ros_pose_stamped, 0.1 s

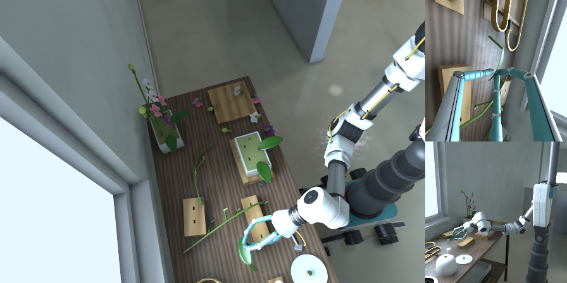R 652 155 84, 76 15 -64, 64 -34 69, 4, tips 0 -12 199, 7 4 199, -3 4 199. Base. Camera 686 281 1079, 1 -48 -88, -98 18 -10
pose: {position: {x: 0.6520, y: 0.1555, z: 0.0842}, orientation: {x: 0.724, y: 0.543, z: 0.383, w: 0.187}}
gripper: {position: 0.0042}
thumb: {thumb_x: 0.0000, thumb_y: -0.0121, thumb_z: 0.1994}
index: {index_x: 0.0075, index_y: 0.0042, index_z: 0.1985}
middle: {middle_x: -0.0032, middle_y: 0.0037, middle_z: 0.1994}
base: {forward: 0.0000, left: 0.0000, turn_left: 0.000}

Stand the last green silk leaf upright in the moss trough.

pose: {position: {x: 0.6363, y: 0.0962, z: 0.1258}, orientation: {x: 0.695, y: 0.570, z: 0.369, w: 0.238}}
gripper: {position: 0.0000}
thumb: {thumb_x: 0.0000, thumb_y: -0.0092, thumb_z: 0.1985}
index: {index_x: 0.0050, index_y: 0.0026, index_z: 0.1976}
middle: {middle_x: -0.0003, middle_y: 0.0002, middle_z: 0.1981}
